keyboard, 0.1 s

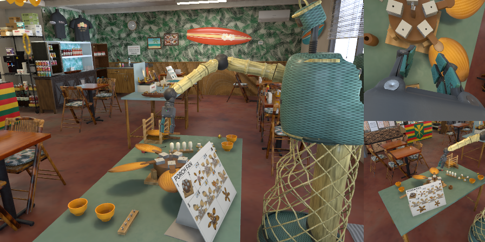R -104 505 1569, -10 90 -42, -97 0 25, 50. Base. Camera 1491, -1 27 96, 100 2 0

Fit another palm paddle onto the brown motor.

> d1 r5 w19 e5 j1 z4
